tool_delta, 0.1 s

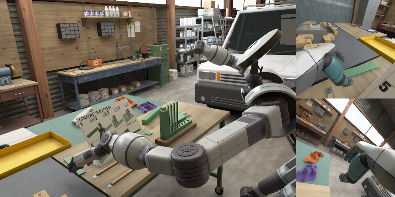R 260 283 1916, -26 87 42, -47 -49 73, 57, tips 22 19 153, 29 96 155, 6 97 155. L -391 657 982, -39 79 47, 80 3 60, 49, tips 21 -11 153, 22 -105 155, 9 -54 93. Base. Camera 708, -2 30 95, 100 6 0

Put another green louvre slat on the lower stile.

R500500500t500500500i500500500m500499500 L489502506503502492499t500500500m500500499 B500500500
